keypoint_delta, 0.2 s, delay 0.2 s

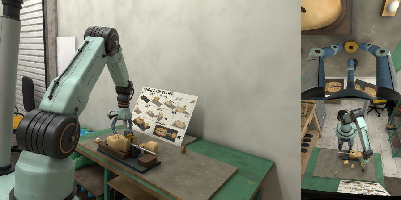R -124 409 1081, -1 100 0, -34 0 94, 50, tips 0 -33 146, 28 16 147, -28 16 146. Base. Camera 465, 1 20 98, 100 -5 0

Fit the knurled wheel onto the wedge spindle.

R502523500499501496497499505t500500501i500500500m500500500 B500500500
